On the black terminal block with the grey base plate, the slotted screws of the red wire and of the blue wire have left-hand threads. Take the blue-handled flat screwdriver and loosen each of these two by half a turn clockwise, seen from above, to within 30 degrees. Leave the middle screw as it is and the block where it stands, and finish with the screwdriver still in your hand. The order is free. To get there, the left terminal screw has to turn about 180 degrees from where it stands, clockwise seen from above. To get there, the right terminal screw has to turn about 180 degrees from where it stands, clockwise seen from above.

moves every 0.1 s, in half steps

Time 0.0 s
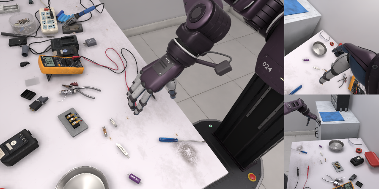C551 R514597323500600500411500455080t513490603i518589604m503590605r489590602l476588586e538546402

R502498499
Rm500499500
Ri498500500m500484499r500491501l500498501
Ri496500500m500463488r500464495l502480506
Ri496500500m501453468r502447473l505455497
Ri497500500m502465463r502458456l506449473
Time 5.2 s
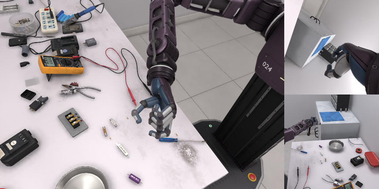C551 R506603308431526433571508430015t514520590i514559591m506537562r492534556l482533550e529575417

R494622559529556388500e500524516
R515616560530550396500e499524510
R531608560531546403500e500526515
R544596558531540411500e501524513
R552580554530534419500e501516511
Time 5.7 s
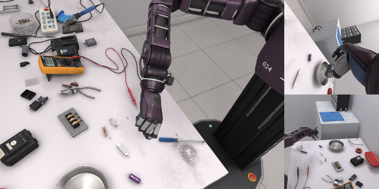C551 R510632323462588473529483406015t514520590i514559591m506537562r492534556l482533550e529582420

R555568548528530427500e500516506
R553552541526526437500
R551540535523522446500
R544528529518516457500
R535520522515512467500e499504504
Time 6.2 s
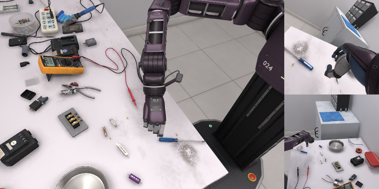C551 R522644333504600494504494400015t514520590i514559591m506537562r492534556l482533550e529585422

R525512515511508476500
R515506506
R508500502502502494500
hold
hold
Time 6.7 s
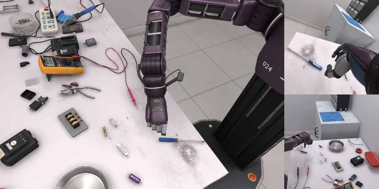C551 R527647336519598499498500400015t514520590i514559591m506537562r492534556l482533550e529586422

hold
R502500499502500501500
R503500497
hold
hold
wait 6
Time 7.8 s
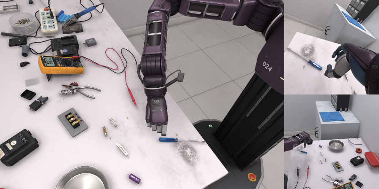C551 R527647336519598500498500400015t514520590i514559591m506537562r492534556l482533550e529585422

R515506500
R529516500
R537530500
R537544500500502500500
R530554498e499518489
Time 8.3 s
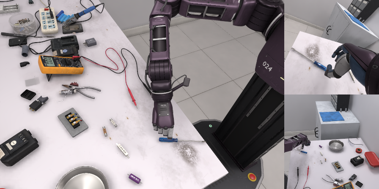C551 R532652336519598500498500400015t514520590i514559591m506537562r492534556l482533550e529587422

R523562498e499522489
R515564498e499528487
R511562499e500532485
R506552500499502502500
R504538501
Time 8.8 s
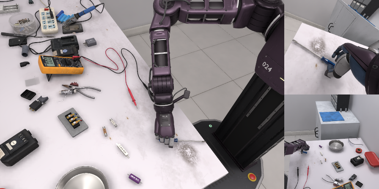C551 R535666336519598500497500400015t514520590i514559591m506537562r492534556l482533550e529593418

R502520501
R502506499500500500500
hold
hold
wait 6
R500502500
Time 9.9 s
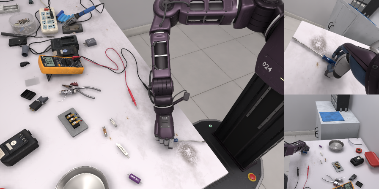C551 R536669336518598499497500400015t514520590i514559591m506537562r492534556l482533550e529595418

R500504500
R498508499
R501508498
R501508498
R502508499
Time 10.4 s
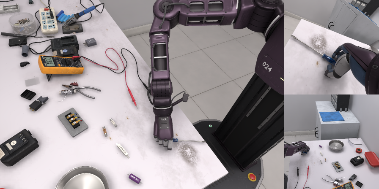C551 R535671336518598499497500400015t514520590i514559591m506537562r492534556l482533550e529596417

R502508501
R502498501
hold
hold
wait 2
R502500499m499500500
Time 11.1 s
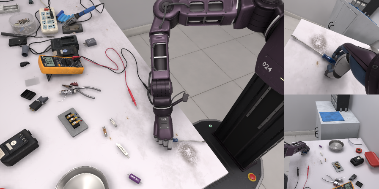C551 R535670336518598499497500400015t514520590i514559591m506537562r492534556l482533550e529596418

Rt500505500i500495500
hold
Ri500495500
Ri501495500m501500500
Ri501495500
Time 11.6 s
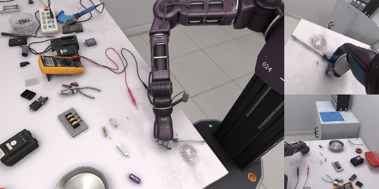C551 R535671336518598499497500400007t514525590i515554592m505536562r492534556l482533550e529596417

Rt501501500i501495500
Rt500502500i500495500
Rt500500499i500499499
Rt500503498i500496497m500500499r500500498l500500499
Rt501507497i501493496m500500497l501500498
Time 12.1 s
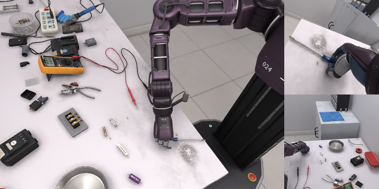C551 R535671336518598500497500400005t514525590i515549591m506536562r492534556l482533550e529596417

Rt501509496i501492496r500500497
Rt501509496i501492496m500500497l501500498
Rt501509496m500500497r500500498l500500498
Rt501509497i502492496r500500498l500500498
Rm500500497r500500498l500500498
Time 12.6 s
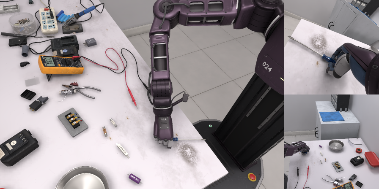C551 R535671336518598500497500400003t514527590i515549591m506537557r492533552l482533547e529596417

hold
R500482500i501491496m500500498r500500498l500501498
R498460499
R489436501501502513500m500501498r500500498l500501498
R481422503503504528500
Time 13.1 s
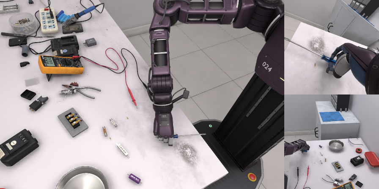C551 R534665336517599500496500400003t514527590i517548592m506537554r492533549l482534544e529592419

R470416504504504538500
R459418505505504541500r500501499l500501499
R448424507507504543500
R438428508507506543500e505450512
R429432510505506543500e506458510
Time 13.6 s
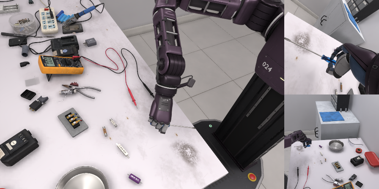C551 R524648338487599503493502400003t514527590i517548592m506538553r492534548l482535543e529579422

R422436512505504543500t502509496r500501499e506462508
R418442513505504543500
R411444513507504543500
R407450514507506543500
R403454513505506543500r499501500
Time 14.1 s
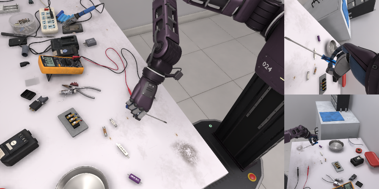C551 R500632341451587509487503401003t514527590i517548592m506538553r492535547l482535543e530572424

R403462515505506543500
R401466514504504545500
R403472515506504545500e498506493
R403478513504504545500
R403484513504506545500
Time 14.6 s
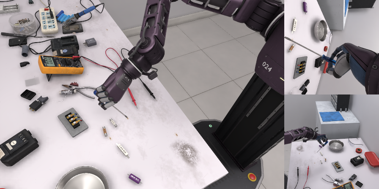C551 R475623345424564515482502402003t514527590i517548592m506538553r491536547l482535543e530574423

R408492512505504543500
R411498513505506543500
R416504512505504543500
R431508508504504538500
R450508507504502530500
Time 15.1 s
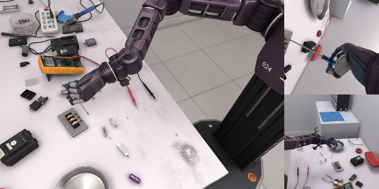C551 R455622348409537520478499402003t514527590i517548592m506538553r491536547l482535543e528584418

R474506503503502519500
hold
hold
hold
Rt502508497i500491495l501499502
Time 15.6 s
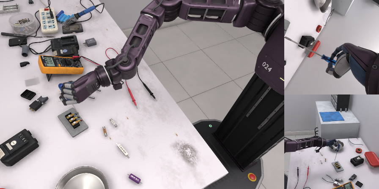C551 R450623349406526521477498403003t514527590i517548592m506538553r491536547l482535543e528587417

hold
Rl501499502
Ri502491495l501499502
hold
hold
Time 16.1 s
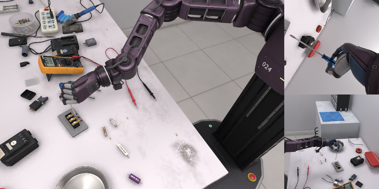C551 R450623349406526521477498403003t515527590i516548592m506538553r491536547l482533545e528588417

hold
hold
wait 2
R502496501e498496499
Re499500502
R502496499e501508504
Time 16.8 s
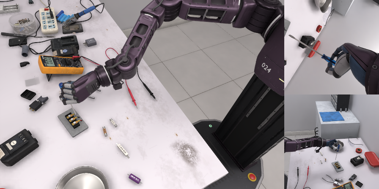C551 R450623349406526521477498403003t515527590i516548592m506538553r491536547l482533545e528587417

Re501512504
Re501510502
Re503512503
Re503518505
Re503520505
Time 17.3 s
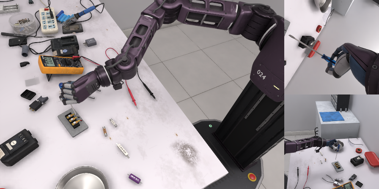C551 R450623349406526521477498403003t515527590i516548592m506538553r491536547l482533545e528591418

Re503516505
R502498499e502512501
Re502506501
hold
hold
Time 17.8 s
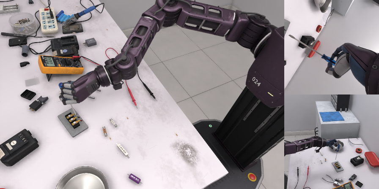C551 R450623349406526521477498403003t515527590i516548592m506538553r491536547l482533545e529593418

hold
Re499514504
Re498532508
Re498552514
Re497558512
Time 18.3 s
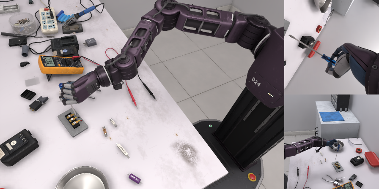C551 R450623349406527521478498403003t515527590i516548592m506538553r491536547l482533545e529598419

hold
R502500499499500502500
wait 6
R502498501
hold
hold
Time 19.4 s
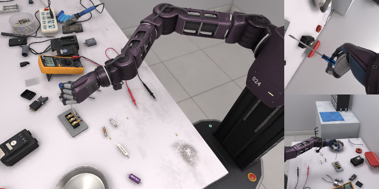C551 R450623349406526521477498403003t515527590i516548592m506538553r491536547l482533545e528603420

hold
R511504497503490511500
R521510493504482522500
R526516495504474530500
R526514497502470530500
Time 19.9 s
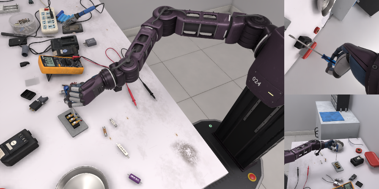C551 R453625348401512510490498401003t515527590i516548592m506538553r491536547l482533545e529607424

R520516501502466523500
R514514504502464515500
R507514504500460508500
R503514505499458504500
R500516506499458502500
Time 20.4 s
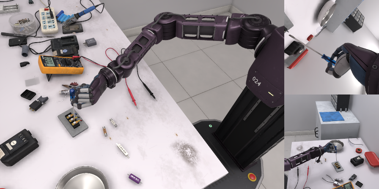C551 R455628348402503479521498402003t515527590i516548592m506538553r491536547l482533545e533617432

R500514508502460501500
R500512506502466501500
R501508504500474500500
hold
R502498499500494500500
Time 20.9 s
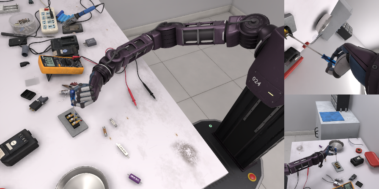C551 R455631349409503459541499409003t515527590i516548592m506538553r491536547l482533545e535627431

hold
hold
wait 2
R504500499
R504502501
R502504501
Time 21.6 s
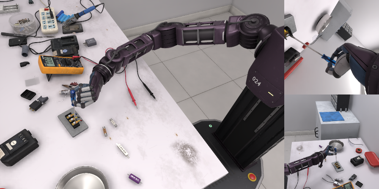C551 R455631349409503458542499409003t515527590i516548592m506538553r491536547l482533545e535627431

hold
R502498499
hold
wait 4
R502496499502484501500
R502494501504470501500
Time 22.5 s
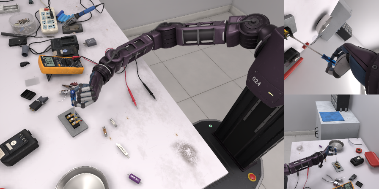C551 R455631349409503458542499409003t515527590i516548592m506538553r491536547l482533545e535627430

R502494501504460501500
R502496501504458501500
R502498501506458502500
R502498501506460502500
R504498499504472501500
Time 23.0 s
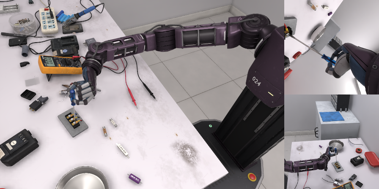C551 R455631348430505429571503430003t515527590i516548592m506538553r491536547l482533545e531623418

hold
hold
R502498501
hold
R502498499
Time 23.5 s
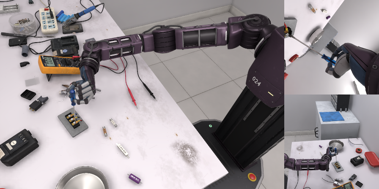C551 R455631348434505425575503434003t515527590i516548592m506538553r491536547l482533545e530621414

hold
Re498490506
hold
Re496478507
hold
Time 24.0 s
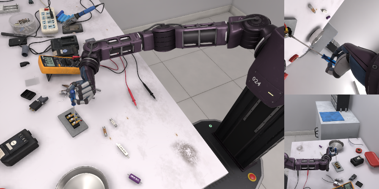C551 R455631348434505425575503434003t515527590i516548592m506538553r491536547l482533545e529619415

Re496476505
Re497476503
hold
Re498482499
hold
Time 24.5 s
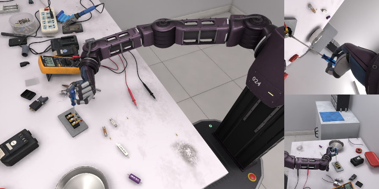C551 R455631348434505425575503434003t515527590i516548592m506538553r491536547l482533545e529614416

hold
hold
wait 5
R500500500500502500500
R498500501
R498502501498502499500
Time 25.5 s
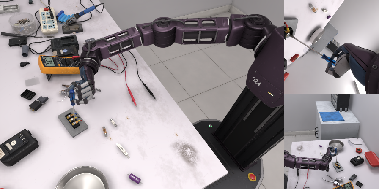C551 R455631348433505426574503433003t515527590i516548592m506538553r491536547l482533545e529613415

R501502498
hold
R502498499
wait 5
R502500499
R504502499
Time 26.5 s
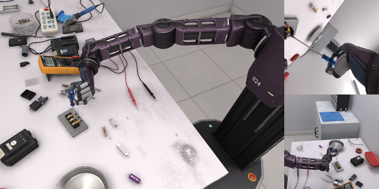C551 R454632348433505426574503433003t515527590i516548592m506538553r491536547l482533545e529614414

R504502499
R504502501
R502502501
R502498499
hold
hold
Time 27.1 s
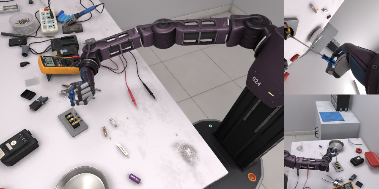C551 R455632348433505426574503433003t515527590i516548592m506538553r491536547l482533545e529614414

hold
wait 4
Re502512501
hold
Re504520499
hold
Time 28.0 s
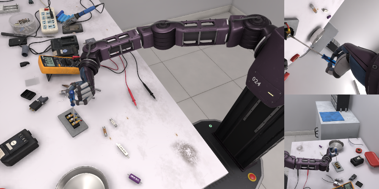C551 R455632348433505426574503433003t515527590i516548592m506538553r491536547l482533545e529616414

Re503520497
hold
hold
hold
R501498496500516500500
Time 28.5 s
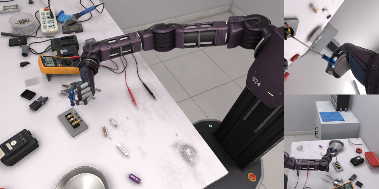C551 R455632348433505426574503433003t515527590i516548592m506538553r491536547l482533545e529618414

R502498492500530500500
R504498495500540500500
R506498493500542500500
R504498493500542500500
R504498493500540500500
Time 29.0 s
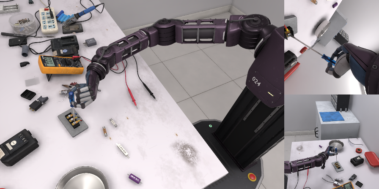C551 R454632347414505449552503414003t515527590i516548592m506538553r491536547l482533545e533621428

R502498492500540500500
R502498492500542500500
R500498492499542502500
R500498494499540502500
R500498494500540500500e490476483
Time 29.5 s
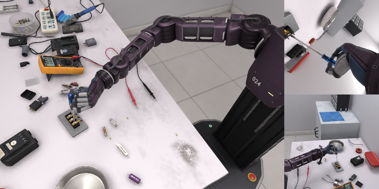C551 R453632347402505479521502402004t515527590i516548592m506538553r491536547l482533545e533619430

R500498494500542500500
R498498493500542500500
R498498493500542500500
R499498498498542499500
R500498500498542501500
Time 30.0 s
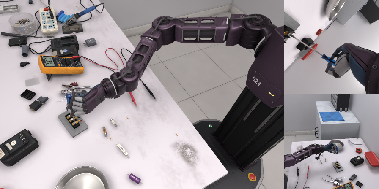C551 R452632347401505513487502401004t515527590i516548592m506538553r491536547l482533545e530617422

R502498501495540503500
R502498501495540503500e495510449
R502498501495540503500
R500498500495542503500
R501498498497542503500
